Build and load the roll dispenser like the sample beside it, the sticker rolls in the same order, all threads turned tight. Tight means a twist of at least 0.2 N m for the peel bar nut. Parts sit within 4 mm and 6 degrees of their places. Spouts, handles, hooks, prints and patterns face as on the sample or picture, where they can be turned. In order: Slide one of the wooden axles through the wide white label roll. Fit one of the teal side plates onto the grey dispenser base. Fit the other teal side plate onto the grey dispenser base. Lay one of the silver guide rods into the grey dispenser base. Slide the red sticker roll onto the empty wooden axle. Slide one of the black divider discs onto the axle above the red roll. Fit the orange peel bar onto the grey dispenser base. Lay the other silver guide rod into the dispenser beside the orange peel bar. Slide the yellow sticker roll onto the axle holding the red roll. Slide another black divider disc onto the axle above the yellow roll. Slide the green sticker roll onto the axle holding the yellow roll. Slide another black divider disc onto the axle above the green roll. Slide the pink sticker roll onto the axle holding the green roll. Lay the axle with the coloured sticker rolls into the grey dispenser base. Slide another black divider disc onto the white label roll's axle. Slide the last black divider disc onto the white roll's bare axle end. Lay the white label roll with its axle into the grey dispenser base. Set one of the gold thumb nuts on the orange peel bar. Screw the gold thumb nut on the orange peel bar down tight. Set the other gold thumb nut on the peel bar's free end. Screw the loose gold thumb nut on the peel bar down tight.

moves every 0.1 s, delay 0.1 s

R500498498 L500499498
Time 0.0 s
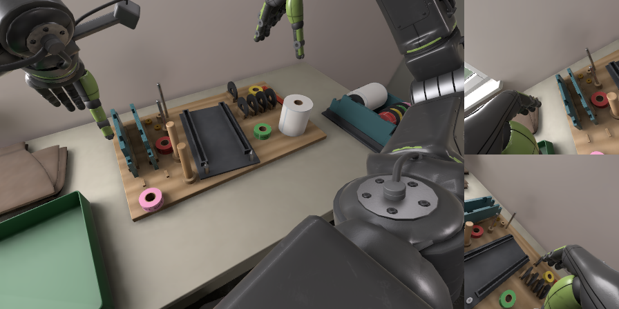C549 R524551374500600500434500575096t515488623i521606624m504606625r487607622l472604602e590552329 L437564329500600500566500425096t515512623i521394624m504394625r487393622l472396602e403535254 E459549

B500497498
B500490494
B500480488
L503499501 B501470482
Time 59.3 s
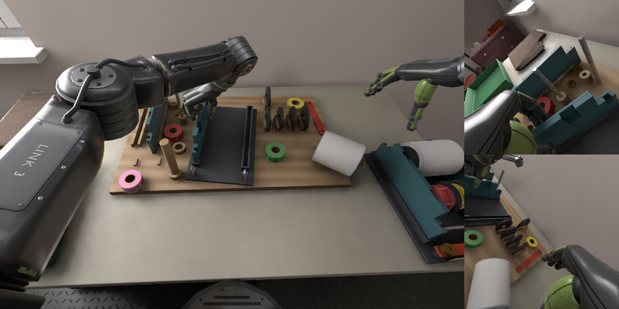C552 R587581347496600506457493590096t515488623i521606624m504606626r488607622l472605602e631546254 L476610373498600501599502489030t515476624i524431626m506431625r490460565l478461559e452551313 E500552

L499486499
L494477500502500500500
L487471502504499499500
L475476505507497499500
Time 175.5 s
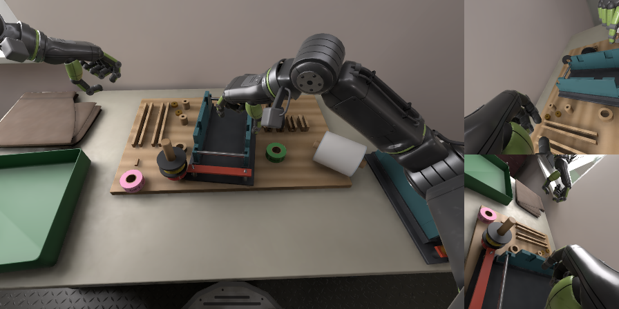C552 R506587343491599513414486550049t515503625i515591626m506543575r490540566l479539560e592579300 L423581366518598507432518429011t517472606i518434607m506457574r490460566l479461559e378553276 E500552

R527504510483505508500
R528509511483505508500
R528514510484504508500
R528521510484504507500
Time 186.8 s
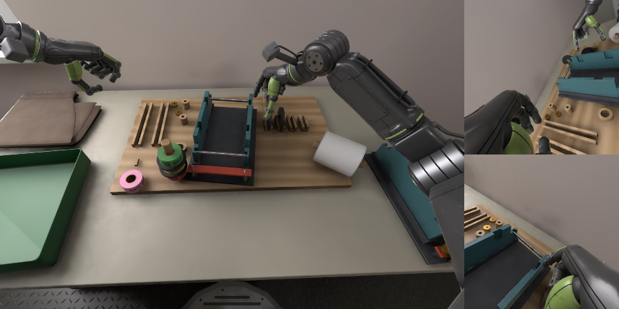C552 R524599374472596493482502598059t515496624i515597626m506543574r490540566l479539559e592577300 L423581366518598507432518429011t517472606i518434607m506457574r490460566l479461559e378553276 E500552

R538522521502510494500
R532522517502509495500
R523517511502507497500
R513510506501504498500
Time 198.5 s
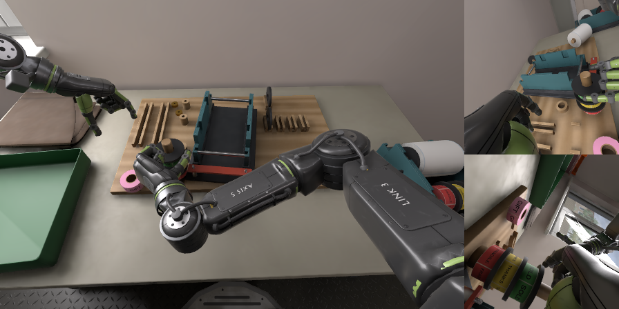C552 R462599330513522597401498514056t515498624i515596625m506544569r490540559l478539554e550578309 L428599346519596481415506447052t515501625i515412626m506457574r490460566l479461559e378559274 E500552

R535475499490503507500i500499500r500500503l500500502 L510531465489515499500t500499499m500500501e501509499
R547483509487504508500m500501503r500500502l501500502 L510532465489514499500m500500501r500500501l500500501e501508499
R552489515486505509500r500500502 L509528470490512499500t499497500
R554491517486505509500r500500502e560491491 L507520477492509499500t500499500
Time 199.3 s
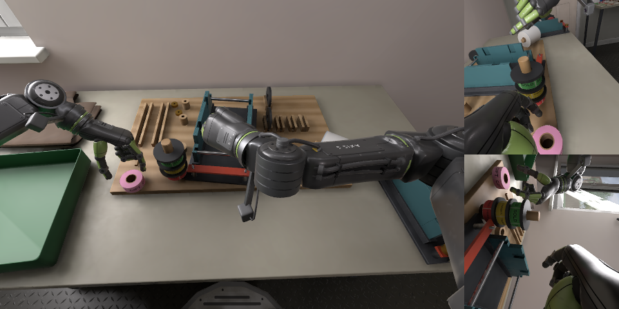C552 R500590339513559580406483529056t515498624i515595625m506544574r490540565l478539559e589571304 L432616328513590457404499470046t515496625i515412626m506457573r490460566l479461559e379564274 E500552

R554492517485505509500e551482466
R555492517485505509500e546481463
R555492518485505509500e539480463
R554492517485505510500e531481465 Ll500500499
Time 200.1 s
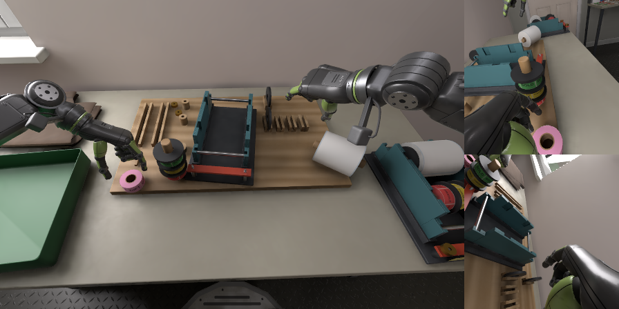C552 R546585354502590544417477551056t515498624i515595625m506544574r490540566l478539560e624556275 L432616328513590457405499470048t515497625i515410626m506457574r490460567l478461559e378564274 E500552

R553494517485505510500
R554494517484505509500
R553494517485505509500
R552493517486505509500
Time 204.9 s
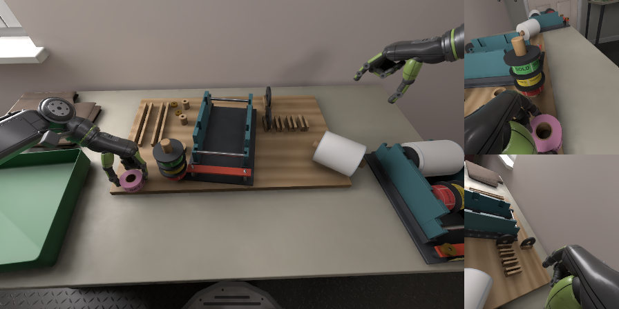C552 R587581367482598505431483570056t515498624i515595625m506544574r490540566l478539560e623554277 L432626328513590459405500470033t515487624i515420625m506456567r490460560l479460554e379568275 E500552

Lm500500497r500499497l500499498
L500495499
L500488500m500500497l500500498
L500479500
L502471500m500499498r499499499l500499499
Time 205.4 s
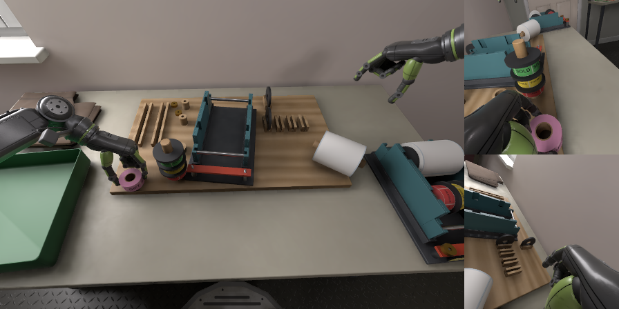C552 R587581367482598505431483570056t515498624i515595625m506544574r490540566l478539560e623554277 L432623328513590459405500470033t515487624i515420625m506456564r490459557l479459552e379567274 E500552

L504463500e498484503
L507455501e499483504
L510451502500501500500r500498499e501486505
L512450502e504486510
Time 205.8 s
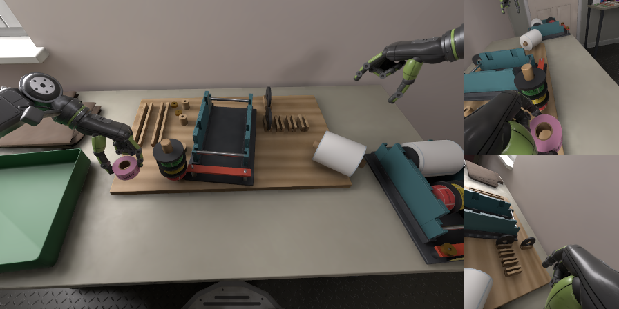C552 R587581367482598505431483570056t515498624i515595625m506544574r490540566l478539560e623554277 L434609329513590459405500470034t515487624i515420625m506455563r490458557l478458551e378562275 E500552

L518456504500502500500
L527466506500503500500
L537479508499503500500
L544490510500504500500
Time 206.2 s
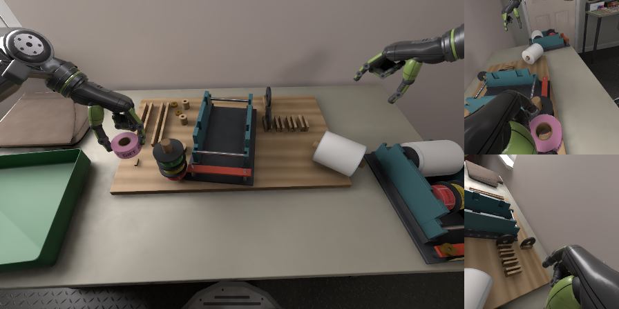C552 R587581367482598505431483570056t515498624i515595625m506544574r490540566l478539560e623554277 L444590332512590458404500474034t515487624i515420625m506455563r490457556l478458551e383557283 E500552

L541497509500504500500
L532499507e519498520
L519499504500501500500
hold
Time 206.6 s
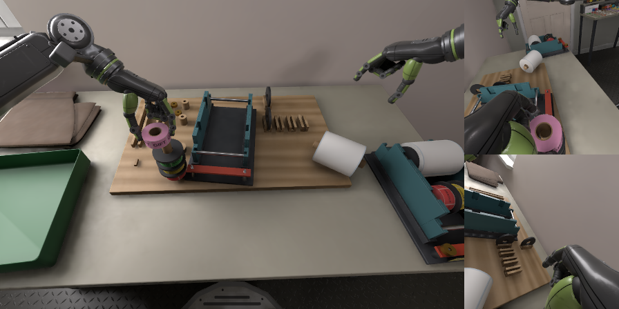C552 R587581367481598505431483570056t515498624i515595625m506544574r490540566l478539560e622554276 L459589335509590457402500478034t515487624i515420625m506455563r490457556l478458551e391556292 E500552

L500500498
hold
hold
hold
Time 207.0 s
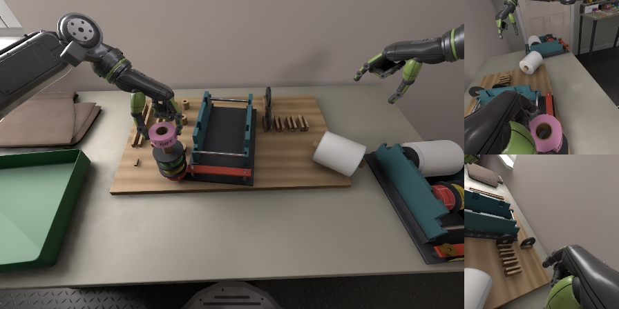C552 R587581367482598505431483570056t515498624i515595625m506544574r490540566l478539560e623554276 L460589336509590457402500478034t515487624i515420625m506455563r490457556l478458551e391556292 E500552

hold
L498499499t500479496
hold
hold
hold
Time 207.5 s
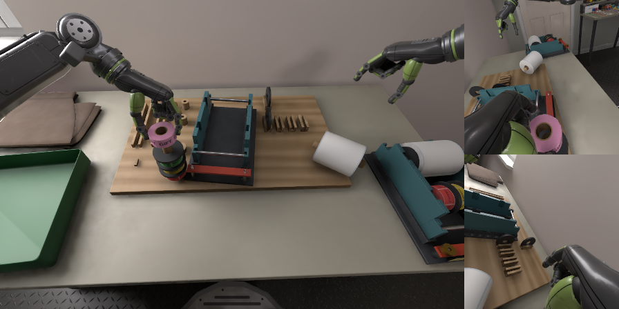C552 R587581367481598505431483570056t515498624i515595625m506544574r490540566l478539560e623554276 L460589336509590457402500478034t514487624i515420625m506455563r490457556l478458551e391556292 E500552

L500499498501500500500
L500500497
L500503497501500500500
L500506498
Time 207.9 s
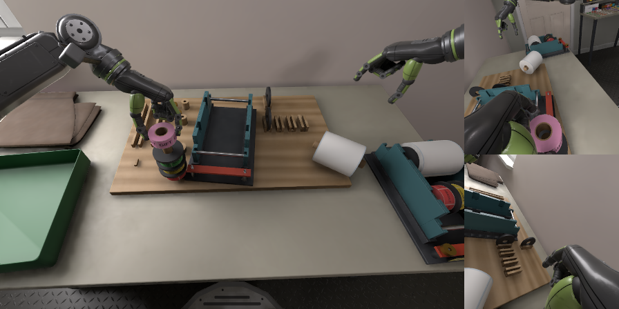C552 R587581367481598505431483570056t515498624i515595625m506544574r490540566l478539560e622554276 L460590335509590458402500478034t514487624i515420625m506455563r490457556l478458551e390557291 E500552

L500507499
L499508500
L499511499
L500513499
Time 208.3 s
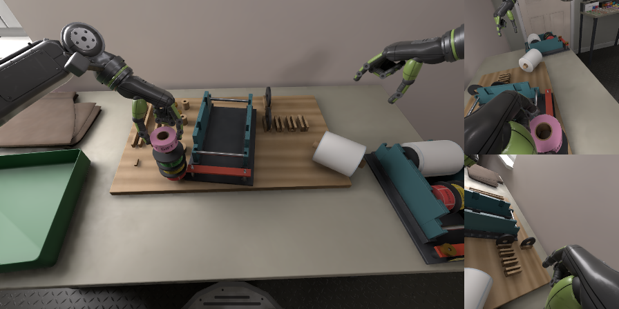C552 R587581367481598505431483570056t515498624i515595625m506544574r490540566l478539560e622554276 L460593335509590458402500478034t514487624i515420625m506455563r490457556l478458551e390558291 E500552

L500513499
L499510499
L499506499
L499501499
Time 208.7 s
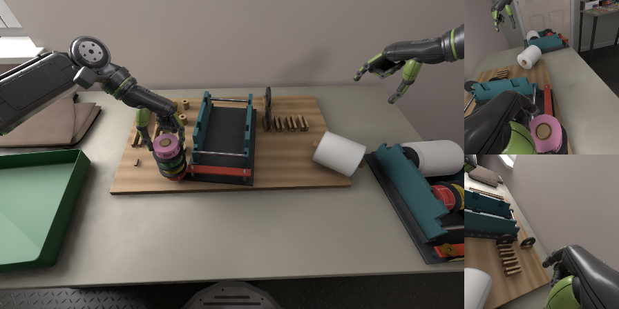C552 R587581367482598505431483570056t515498624i515595625m506544574r490540566l478539560e622554276 L460599335509590458402500478034t514487624i515420625m506455563r490457556l478458551e390561291 E500552

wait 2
Lt500489499i501511499
Lt500499500i500501500
Lt500502500i500498500
Lt500504500i500496500
Lt500508500i500492500m500501503r500501502l500501501
Lm500500506r500500504l500500503
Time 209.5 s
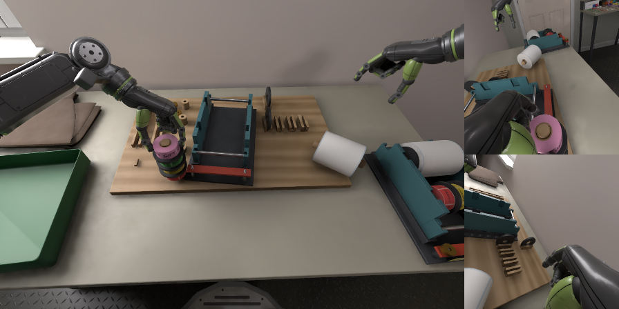C552 R587581367481598505431483570056t515498624i515595625m506544574r490540566l478539560e622554276 L460599335509590458402500478038t514490624i515418625m506455563r490457556l478458551e390561291 E500552

Lt501503500i500496500m500500506r500501504l500501503
Lm500500506r500503504l501502506
Lm500500505r500503504
Lm500501504r500501504l500500503
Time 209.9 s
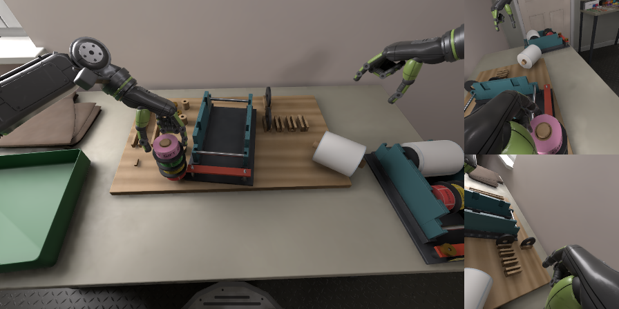C552 R587581367481598505431483570056t515498624i515595625m506544574r490540566l478539560e622554276 L460599335509590458402500478046t515495624i515411625m506456571r490459561l478460556e390561291 E500552

L499496500m500500503r500499503l500500502
L499492502r500500502
L498486505r500500502
L497480508
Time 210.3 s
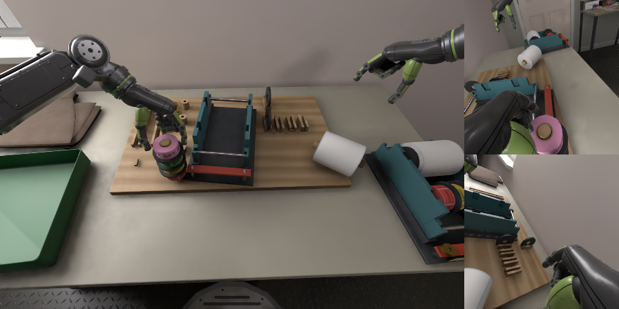C552 R587581367482598505431483570056t515498624i515595625m506544574r490540566l478539560e623554276 L460597336509590458402500478046t515495624i515411625m506456574r490460565l478461559e391560292 E500552

L497479509
L498483507
L499489503
hold
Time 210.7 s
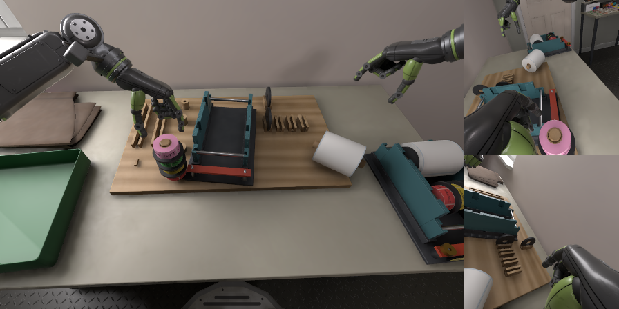C552 R587581367481598505431483570056t515498624i515595625m506544574r490540566l478539560e622554276 L459589340509590458402500478046t515495624i515411625m506456574r490460566l478461559e393557294 E500552

L499498499
hold
hold
hold
Le503511501
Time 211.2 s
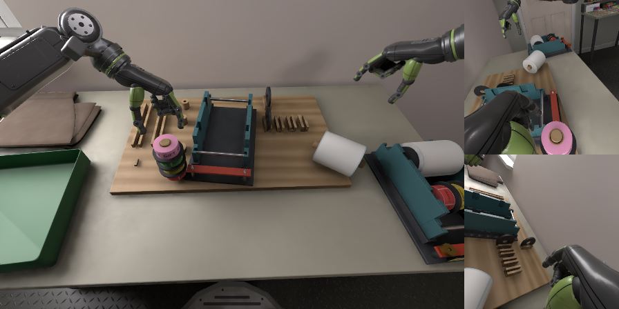C552 R587581367481598505431483570056t515498624i515595625m506544574r490540566l478539560e623554276 L459588340509590458402500478046t515495624i515411625m506456574r490460566l478461559e393557294 E500552

Le506521502
Le508525502
Le510523503
Le511522503
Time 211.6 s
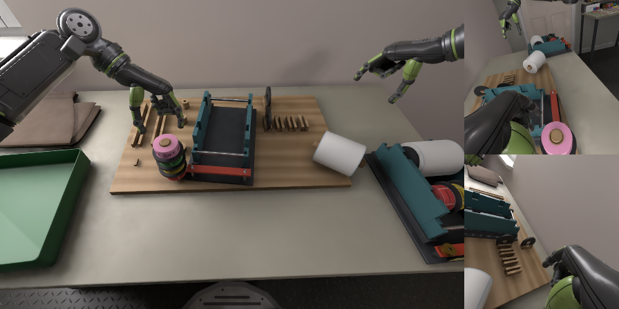C552 R587581367482598505431483570056t515498624i515595625m506544574r490540566l478539560e623554276 L459588340509590458402500478046t515495624i515411625m506456574r490460566l478461559e395564294 E500552

Le513523503
Le515522504
Le516520504
L499499500e518520504
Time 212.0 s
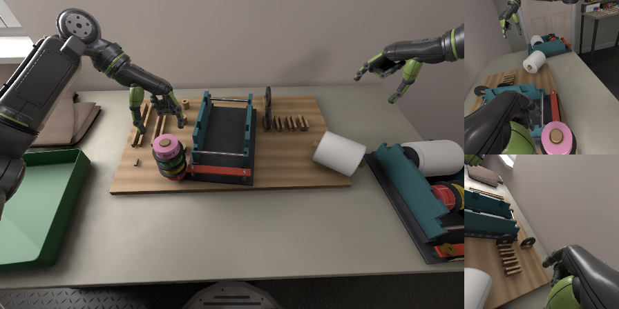C552 R587581367481598505431483570056t515498624i515595625m506544574r490540566l478539560e622554276 L459588340509590458402500478046t515495624i515411625m506456574r490460566l478461559e400574295 E500552

Le520520504
Le522519504
Le522517504
hold
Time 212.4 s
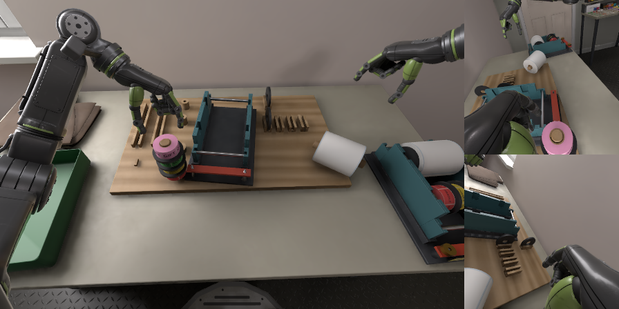C552 R587581367481598505431483570056t515498624i515595625m506544574r490540566l478539560e622554276 L459588340509590458402500478046t515495624i515411625m506456574r490460566l478461559e411584297 E500552

hold
hold
hold
Li501499500m500500501
Lt500504501i502495501m499499512r500500503l501501501
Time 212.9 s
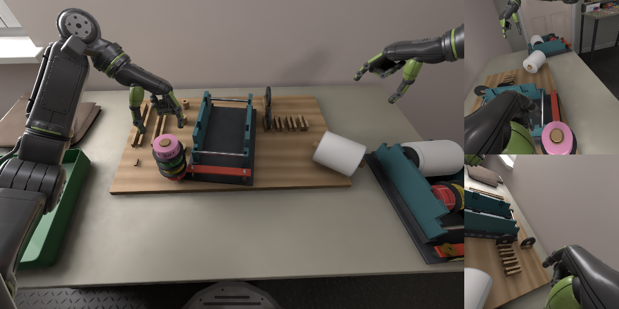C552 R587581367481598505431483570056t515498624i515595625m506544574r490540566l478539560e622554276 L459588340509590458402500478046t515495624i515411626m506456574r490460566l478461559e411584297 E500552

Lt500510500i504489500m498489532r499499525l501503515
Lt500514499i505489499m498459546r497474550l499490538
Lt500513498i504489498m499446538r495448551l494459546
Lm500456517r498437528l492438528
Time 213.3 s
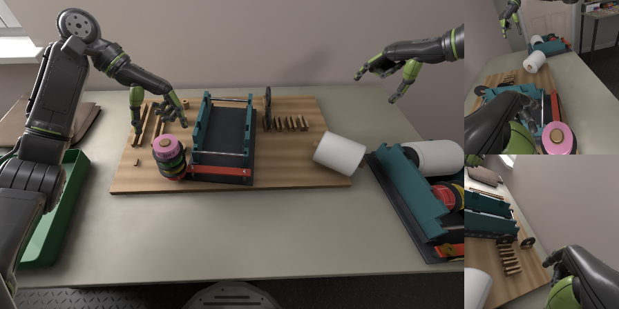C552 R587581367481598505431483570056t515498624i515595625m506544574r490540566l478539560e622554276 L459588340509590458402500478083t515509624i520398625m504422623r487438616l478451598e411584297 E500552

Li501496499m500477502r500457506l495449506
Lm500487499r502483498l498471494
Lr501493499l500489495
hold
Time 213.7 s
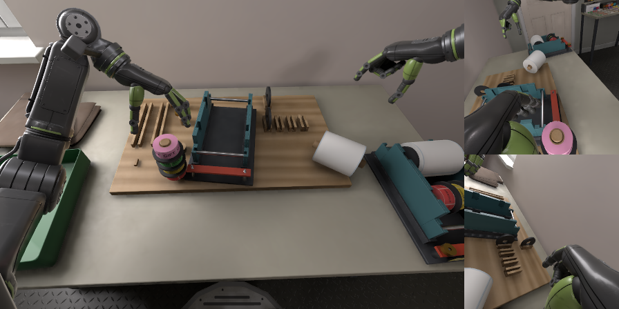C552 R587581367481598505431483570056t515498624i515595625m506544574r490540566l478539560e622554276 L459588340509590458402500478096t515512623i521394624m504396625r488396622l472399604e411584297 E500552

Lm500499500l500498499
hold
hold
L493493492499495496500t500492501i500507501m500505500r500505500l500504502
L486487485498490492500e476506482
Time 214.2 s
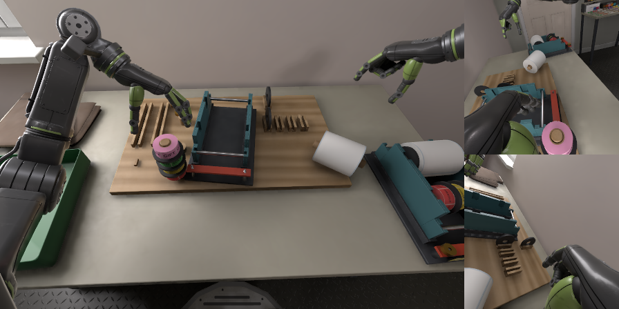C552 R587581367481598505431483570056t515498624i515595625m506544574r490540566l478539560e622554276 L459588339510590458403500478096t515512623i521395624m504394625r488393622l472396602e411584297 E500552

L482484480498487490500t500494501m500505500r500504500l500502501e463502474
L481483478497485490500t500497501i500502501m500501500r500504500l500502501e458498468
L481482478496484489500t500500501m500503500l501503502e461498465
L481482479496485489500e468502464
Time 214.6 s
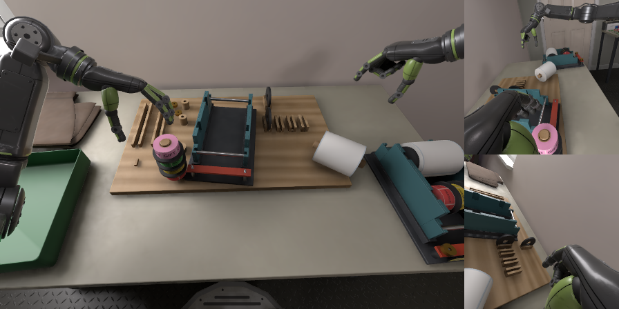C552 R587581367481598505431483570056t515498624i515595625m506544574r490540566l478539560e623554276 L452580330534585460412514455089t515504625i521402626m504399625r488400622l472400605e393586283 E500552

L482483479496485489500l500501501
L483485479496485489500i500500499
L484488482496485489500
L486492484496485489500
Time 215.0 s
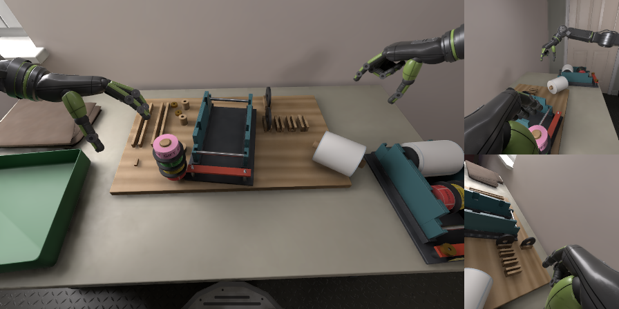C552 R587581367481598505431483570056t515498624i515595625m506544574r490540566l478539560e623554277 L445574322556575466428525435088t515505625i521403625m504401625r488401622l472402606e383588266 E500552

L489497487496485489500i500499500
L491501490497485489500
L494506494497485490500
L496510496496485490500
